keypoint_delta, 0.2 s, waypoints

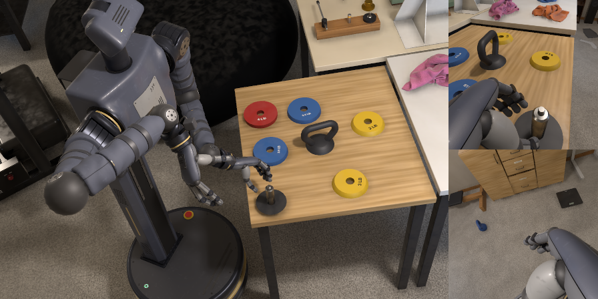R -168 1122 853, 73 67 8, -28 41 -87, 96, tips 15 -12 123, 21 106 124, 4 106 125, -13 107 122, -28 104 102. L -92 1536 1138, 37 82 -43, -76 0 -65, 47, tips 15 -16 124, 21 -77 125, 4 -78 125, -13 -78 122, -28 -81 109. Base. Camera 1640, -11 76 64, 99 14 0

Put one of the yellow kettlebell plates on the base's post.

R500500500 L506496511475505484525500525t500520500i500480500m500480500r500480500l500485498 B500500500
